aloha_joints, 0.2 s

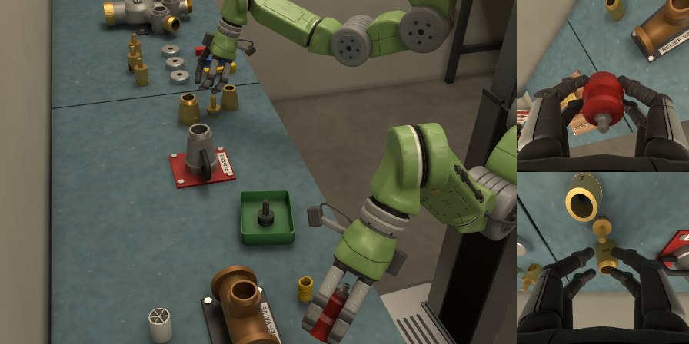R joints 48 -2 54 54 162 109 9, 487 -530 97, 40 0 -92, -1 100 0, 22, tips 19 -19 147, 18 19 147, -18 19 146, -18 -19 147. L joints 21 2 34 101 131 133 157, 551 373 223, 49 18 -85, -56 -68 -47, 39, tips 19 27 146, 18 -27 146, -18 -27 146, -18 27 146. Torso joints 735. Base. Camera 807 832 869, -26 -75 -61, -95 32 1
[0.360, 0.033, 0.601, 1.758, 2.286, 2.324, 2.746, 0.31, 0.019, 0.027, 0.146, 0.018, -0.027, 0.146, -0.018, -0.027, 0.146, -0.018, 0.027, 0.146, 0.831, -0.039, 0.943, 0.949, 2.832, 1.905, 0.161, 0.18, 0.019, -0.019, 0.147, 0.018, 0.019, 0.147, -0.018, 0.019, 0.146, -0.018, -0.019, 0.147, 0.735, 0.000, 0.000, 0.000]

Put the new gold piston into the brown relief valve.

[0.360, 0.032, 0.603, 1.758, 2.284, 2.327, 2.744, 0.19, 0.017, 0.002, 0.136, 0.027, 0.009, 0.130, -0.009, 0.008, 0.131, -0.009, -0.010, 0.130, 0.830, -0.038, 0.898, 0.946, 2.864, 1.842, 0.178, 0.17, 0.019, -0.018, 0.147, 0.018, 0.018, 0.147, -0.018, 0.018, 0.146, -0.018, -0.018, 0.147, 0.735, 0.000, 0.000, 0.000]
